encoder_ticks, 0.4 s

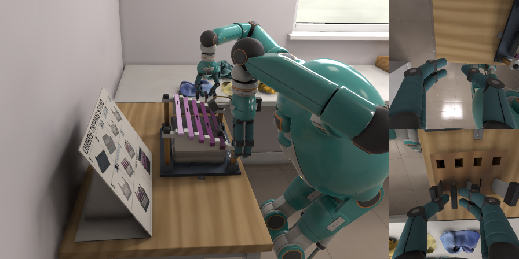R joints 119 107 -78 127 -72 89 -134, 392 -337 116, 0 0 -100, 100 1 0, 17, tips 0 -18 146, 12 16 147, -12 16 147. L joints 137 108 -78 115 -63 108 -48, 388 367 229, 0 0 -100, 1 -100 0, 27, tips 0 23 146, 12 -22 147, -12 -21 146. Torso joints 355. Base. Camera 562 1111 648, -8 -89 -44, -100 7 3
3404,3268,1157,3498,1230,3061,528,17,0,-18,146,12,16,147,-12,16,147,3601,3271,1163,3361,1331,3276,1505,27,0,23,146,12,-22,147,-12,-21,146,355,0,0,2048

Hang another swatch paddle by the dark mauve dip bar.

3404,3268,1157,3498,1231,3061,527,0,0,-11,146,12,10,147,-12,8,147,3601,3271,1163,3361,1331,3276,1506,27,0,23,146,12,-22,146,-12,-21,146,355,0,0,2048
